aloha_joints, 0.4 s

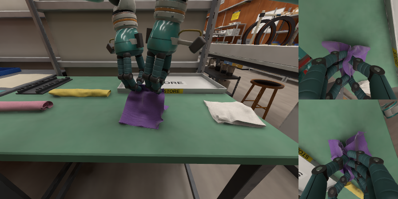R joints 80 34 -57 93 77 -94 -76, 473 -20 95, 7 12 -99, -84 54 1, 0, tips 0 -8 144, 12 6 145, -12 4 146. L joints 90 35 -71 74 -83 86 24, 506 35 86, -11 -15 -98, 84 -54 -1, 0, tips 0 6 143, 12 -9 145, -12 -9 146. Torso joints 483. Base. Head 0 29. Camera 199 0 206, 88 0 -48, 0 -100 0
[1.563, 0.608, -1.232, 1.288, -1.447, 1.504, 0.413, 0.00, 0.000, 0.006, 0.143, 0.012, -0.009, 0.145, -0.012, -0.009, 0.146, 1.396, 0.598, -0.989, 1.631, 1.346, -1.635, -1.322, 0.00, 0.000, -0.008, 0.144, 0.012, 0.006, 0.145, -0.012, 0.004, 0.146, 0.483, 0.000, 0.000, 0.000, -0.001, 0.499]

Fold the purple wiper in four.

[1.565, 0.616, -1.224, 1.294, -1.440, 1.504, 0.420, 0.00, 0.000, -0.001, 0.140, 0.012, -0.002, 0.142, -0.012, -0.001, 0.143, 1.402, 0.598, -0.986, 1.630, 1.352, -1.642, -1.321, 0.00, 0.000, 0.003, 0.139, 0.012, 0.001, 0.143, -0.012, -0.005, 0.142, 0.483, 0.000, 0.000, 0.000, 0.000, 0.496]
